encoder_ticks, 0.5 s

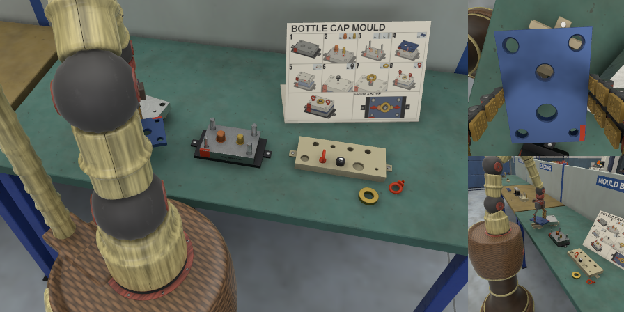R joints -50 7 34 110 1 28 89, 316 341 947, -1 0 -100, 65 76 0, 109. Torso joints 277. Base. Camera -203 -402 1807, 53 40 -75, 59 -81 -2
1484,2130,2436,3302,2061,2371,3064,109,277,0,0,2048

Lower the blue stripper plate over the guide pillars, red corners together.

1591,2103,2429,3317,2053,2391,2474,100,277,0,0,2048
